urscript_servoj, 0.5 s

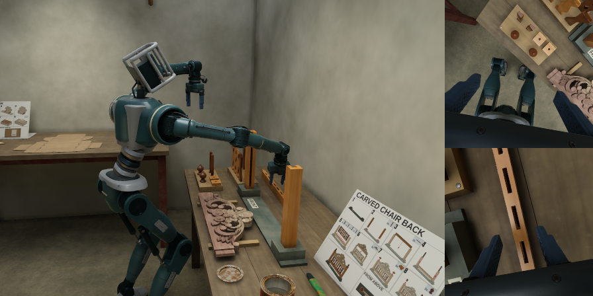R joints 79 42 -102 44 -67 63 -62, 602 -391 771, 14 22 -97, 84 -54 0, 52. L joints 130 16 -91 94 -51 97 -101, 352 9 1153, 0 0 -100, 0 -100 0, 110. Torso joints 343. Base. Camera -711 -1469 1419, 63 73 -27, 76 -65 2
servoj([1.3817, 0.7313, -1.7859, 0.7599, -1.1741, 1.1005, -1.0834]) # right
rq_move(135) # right
servoj([2.2680, 0.2873, -1.5937, 1.6381, -0.8883, 1.6923, -1.7556]) # left
rq_move(0) # left
set_torso([0.343])
set_base([0.000, 0.000, 0.0000])

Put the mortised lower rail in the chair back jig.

servoj([1.2829, 0.6431, -1.7531, 0.5936, -1.1403, 1.0719, -1.1886]) # right
rq_move(227) # right
set_base([0.000, 0.000, -0.0002])
